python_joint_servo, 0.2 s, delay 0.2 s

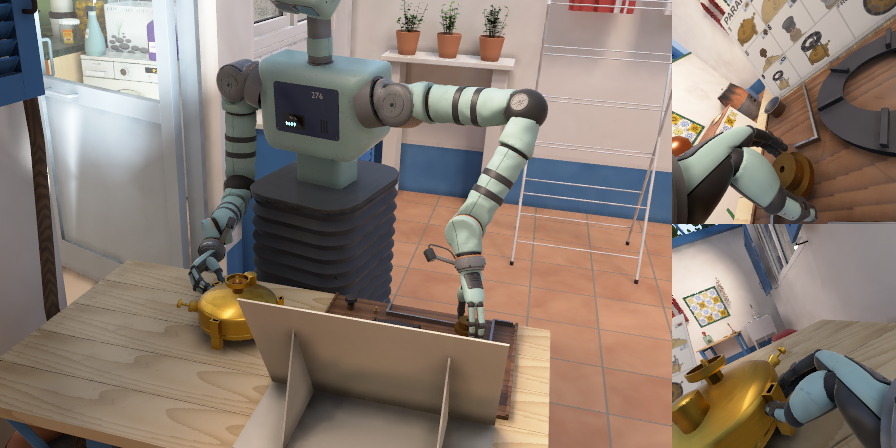R joints 3 2 -24 97 15 -23 74, 470 -5 54, 37 86 -36, 92 -40 0, 14, tips 13 25 105, 17 51 105, 4 52 106. L joints 20 102 -69 115 23 -46 134, 313 535 47, 0 0 -100, -77 -64 0, 68, tips 13 1 105, 20 -80 105, 5 -79 106. Torso joints 267. Base. Camera 1545 878 805, -81 -44 -39, -48 87 3
right.servo_j([0.053, 0.044, -0.413, 1.689, 0.269, -0.407, 1.291])
right.gripper.move(0.014)
right.move_thumb(0.013, 0.025, 0.105)
right.move_index(0.017, 0.051, 0.105)
right.move_middle(0.004, 0.052, 0.106)
left.servo_j([0.342, 1.778, -1.200, 2.014, 0.410, -0.808, 2.341])
left.gripper.move(0.068)
left.move_thumb(0.013, 0.001, 0.105)
left.move_index(0.020, -0.080, 0.105)
left.move_middle(0.005, -0.079, 0.106)
torso.move(0.267)
base.move(0.000, 0.000, 0.000)

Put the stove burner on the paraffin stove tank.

right.servo_j([0.054, 0.043, -0.413, 1.688, 0.269, -0.407, 1.291])
right.gripper.move(0.000)
right.move_thumb(0.015, 0.047, 0.097)
right.move_index(0.017, 0.038, 0.100)
right.move_middle(0.003, 0.045, 0.103)
left.servo_j([0.342, 1.777, -1.200, 2.013, 0.409, -0.808, 2.342])
left.gripper.move(0.059)
left.move_thumb(0.013, -0.003, 0.105)
left.move_index(0.020, -0.075, 0.105)
left.move_middle(0.005, -0.075, 0.106)
